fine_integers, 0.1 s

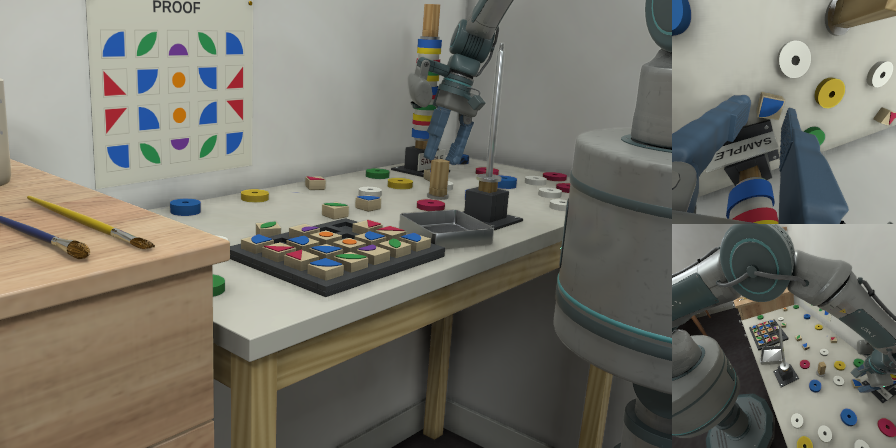R 611 -387 57, 16 24 -96, 53 79 29, 42. Base. Camera -150 1013 348, 56 -78 -28, -80 -59 4
61082,-38689,5671,8795,28930,4347,4198,0,0,0

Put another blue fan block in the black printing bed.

61351,-38308,4099,8797,28936,4353,4198,9,-13,-1
